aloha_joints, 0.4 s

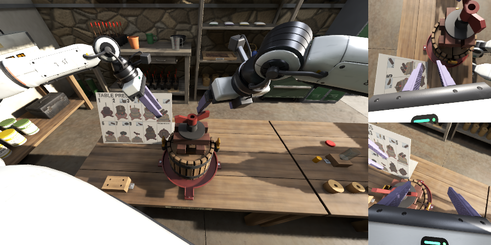R joints 105 16 -90 100 -101 68 51, 513 77 349, 46 35 -82, 61 -80 0, 115. L joints 99 75 -90 108 -76 75 -24, 469 304 289, 23 -34 -91, -83 -56 0, 43. Torso joints 344. Base. Camera 145 34 616, 65 30 -70, 42 -91 0
[1.722, 1.313, -1.567, 1.878, -1.319, 1.307, -0.422, 0.34, 1.841, 0.283, -1.579, 1.738, -1.767, 1.184, 0.892, 0.90, 0.344, 0.000, 0.000, 0.000]

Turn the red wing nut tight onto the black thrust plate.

[1.719, 1.314, -1.569, 1.877, -1.320, 1.304, -0.424, 0.34, 1.883, 0.384, -1.572, 2.023, -1.793, 1.235, 1.083, 0.90, 0.345, 0.000, 0.000, 0.000]
